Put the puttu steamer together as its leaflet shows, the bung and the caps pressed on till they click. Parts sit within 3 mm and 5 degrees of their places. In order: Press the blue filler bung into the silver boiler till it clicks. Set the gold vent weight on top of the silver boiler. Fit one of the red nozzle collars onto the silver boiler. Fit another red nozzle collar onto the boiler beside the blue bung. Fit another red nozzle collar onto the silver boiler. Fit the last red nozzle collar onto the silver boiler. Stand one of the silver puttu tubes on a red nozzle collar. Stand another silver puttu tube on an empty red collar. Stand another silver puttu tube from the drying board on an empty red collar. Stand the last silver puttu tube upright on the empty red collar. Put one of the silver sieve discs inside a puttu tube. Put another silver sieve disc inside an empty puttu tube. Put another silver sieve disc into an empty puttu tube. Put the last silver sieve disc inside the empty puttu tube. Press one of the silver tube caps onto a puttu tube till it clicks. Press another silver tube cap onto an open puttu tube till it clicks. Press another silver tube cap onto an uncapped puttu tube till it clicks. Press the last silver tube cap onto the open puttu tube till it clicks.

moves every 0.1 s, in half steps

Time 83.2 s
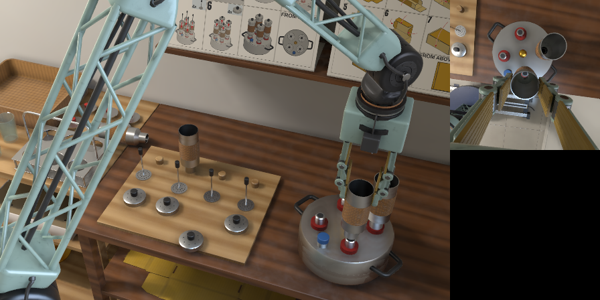C540 R571716469502600507594501466055e482561425

hold
hold
hold
hold
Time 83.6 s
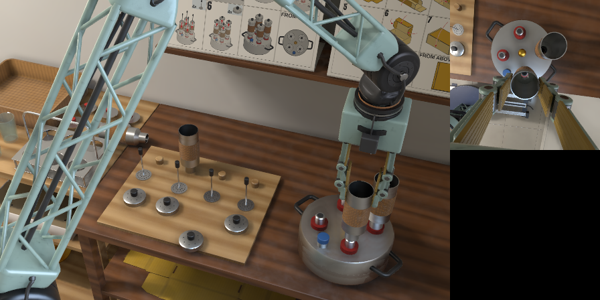C540 R571716469503600506594500466055e482561426

R500508500501500503500
R500518500
R502528501
R500528500
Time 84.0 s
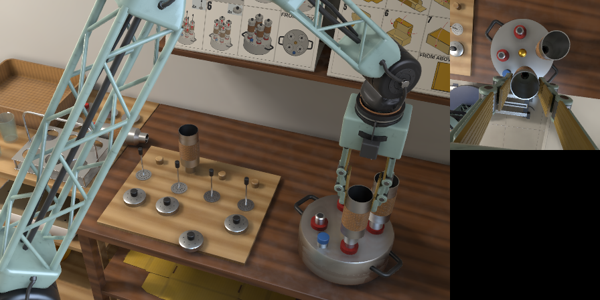C540 R571720469501600507594501466055e485562427

R500526500
R500518500
R500510500
hold
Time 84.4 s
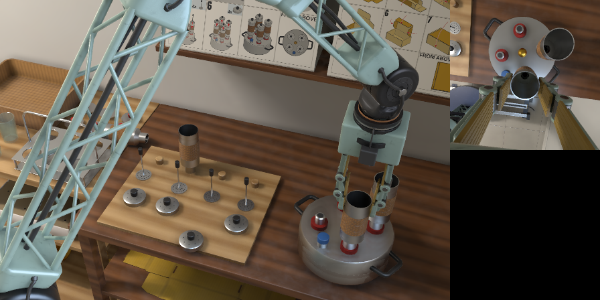C540 R571724469501600507594501466055e487564428

hold
R500502500500500500512
hold
hold
hold
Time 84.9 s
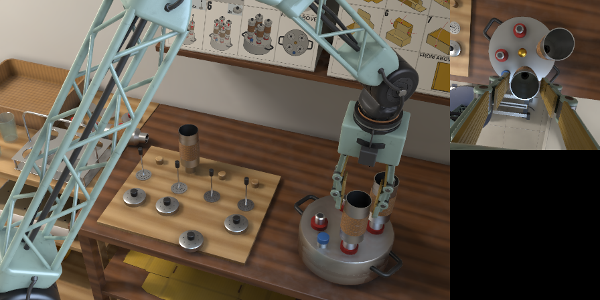C540 R571724469501600507594501466067e487564428

R500496500
R500484500
R500466500
R500444500
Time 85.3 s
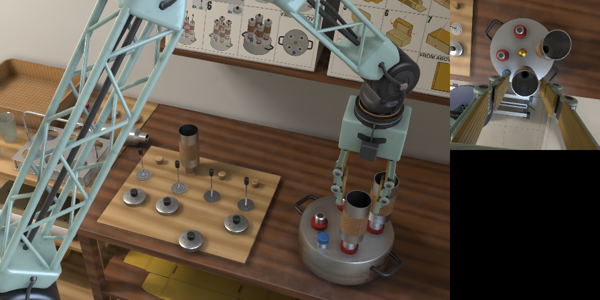C540 R571721469502600507594501466067e485563427

R495432504
R481442517
R464464534
R444486557497500501500
